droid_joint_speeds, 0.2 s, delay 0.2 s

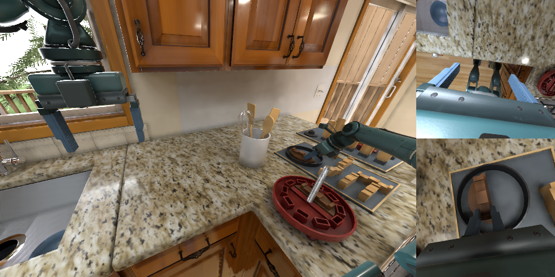R joints 96 80 -106 53 119 -58 -44, 485 -666 37, 51 9 -86, 17 -99 0, 22. L joints 136 24 -105 89 -49 97 -118, 408 85 301, 0 0 -100, 0 -100 0, 110. Torso joints 395. Base. Camera 116 -29 435, 83 -28 -48, -31 -95 0

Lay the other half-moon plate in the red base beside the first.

[0.08, 0.02, 0.03, 0.03, -0.09, -0.08, 0.06, 0.90, 0.00, 0.00, 0.00, 0.01, 0.00, 0.00, 0.00, 0.00, 0.000, 0.000, 0.000, 0.00]
